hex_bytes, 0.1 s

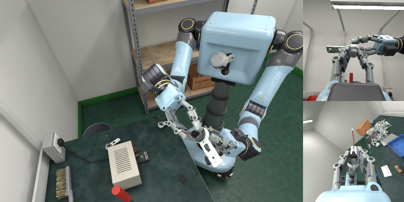R 74 364 253, 39 6 -92, -70 67 -25, 19. L 108 397 263, -72 -66 -21, -30 2 95, 19. Camera 942, -5 70 71, 100 8 0

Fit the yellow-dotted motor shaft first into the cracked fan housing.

80380380180C83382FE7E800800800800800800E67
